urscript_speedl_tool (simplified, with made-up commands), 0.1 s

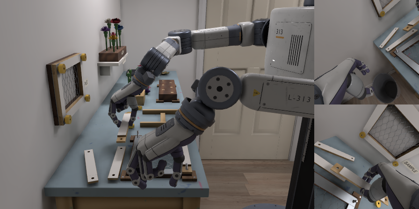R -110 327 791, 0 100 0, -100 0 -1, 21, tips 15 26 124, 24 62 125, 6 62 125, -10 43 56, -22 42 51. L 0 308 441, 0 100 0, 100 0 0, 44, tips 15 -17 125, 24 -76 125, 7 -76 125, -10 -40 66, -22 -39 59. Base. Camera 399, 0 32 95, 100 0 0

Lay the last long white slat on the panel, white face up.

right: speedl(in_tool([0.208, -0.089, 0.001, -0.01, 0.00, 0.04]), a=5)
right: rq_move(238)
right: set_thumb([0.000, 0.000, 0.000])
right: set_index([0.000, 0.000, 0.000])
right: set_middle([0.000, 0.000, 0.000])
right: set_ring([0.000, 0.000, 0.000])
right: set_little([0.000, 0.000, 0.000])
left: speedl(in_tool([0.000, 0.000, 0.000, 0.00, 0.00, 0.00]), a=5)
left: rq_move(139)
left: set_thumb([0.000, 0.000, 0.000])
left: set_index([0.000, 0.000, 0.000])
left: set_middle([0.000, 0.000, 0.000])
left: set_ring([0.000, 0.000, 0.000])
left: set_little([0.000, 0.000, 0.000])
set_base([0.000, 0.000, 0.00])
